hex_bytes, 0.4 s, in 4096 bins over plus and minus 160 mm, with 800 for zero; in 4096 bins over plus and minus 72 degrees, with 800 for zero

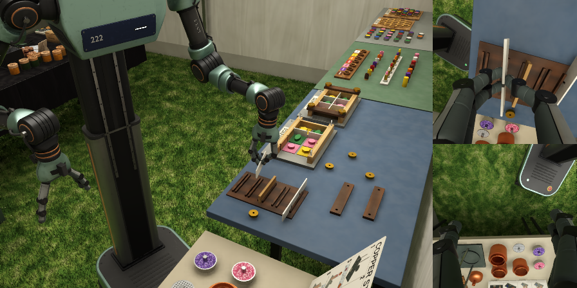R -438 690 799, 0 100 1, 49 -1 87, 126, tips 0 -75 146, 12 74 147, -12 74 147. L 129 781 1082, -8 100 3, 93 8 -35, 0, tips 0 6 145, 12 -8 147, -12 -8 146. Base. Camera 881, -2 55 84, 100 4 0

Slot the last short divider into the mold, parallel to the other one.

7F88117FB800800800000800800800800800800800800800D10A0177281E7A1496FFF800800800800800800800800800800800800
